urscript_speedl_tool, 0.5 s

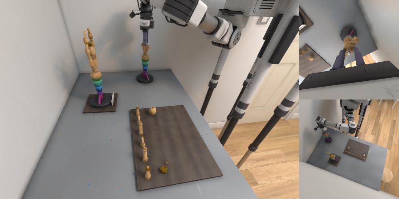R -16 239 889, 0 100 1, 17 -1 99, 29. Base. Camera 495, 2 60 80, 100 -3 0

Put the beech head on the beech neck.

speedl(in_tool([-0.020, -0.053, -0.092, 0.00, 0.01, -0.49]), a=5)
rq_move(148)
set_base([0.000, 0.000, 0.000])
